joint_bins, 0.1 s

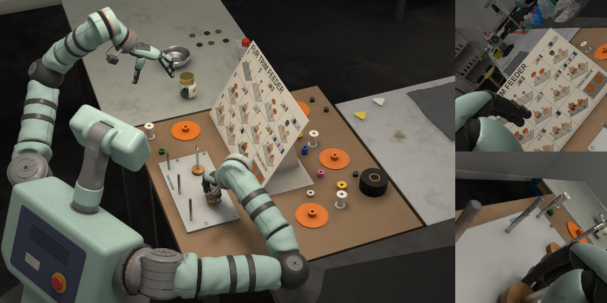R joints 84 65 -39 123 113 -85 28, 514 -90 34, -1 0 -100, 34 94 0, 31, tips 12 16 104, 18 60 105, 3 60 105. L joints 130 69 -41 97 140 -120 70, 540 135 327, 5 -4 -100, -80 59 -6, 81, tips 13 10 103, 18 -89 104, 3 -89 105. Torso joints 42. Base. Camera -470 -957 1428, 56 47 -68, 64 -77 0

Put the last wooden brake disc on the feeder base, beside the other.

127 127 127 128 126 129 128 53 128 128 128 128 128 128 128 128 128 128 128 128 128 128 128 128 255 128 128 128 128 128 128 128 128 128 128 128 128 128
